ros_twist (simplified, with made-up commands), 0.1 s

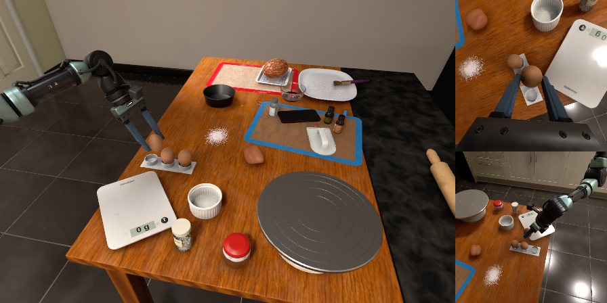R 555 138 115, 30 -34 -89, -93 -33 -18, 41. Camera 399 -504 606, 41 65 -64, 85 -53 0

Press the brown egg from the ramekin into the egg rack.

twist: {linear: {x: -0.036, y: 0.150, z: -0.030}, angular: {x: -0.41, y: -0.03, z: 0.91}}
gripper: {position: 0.040}
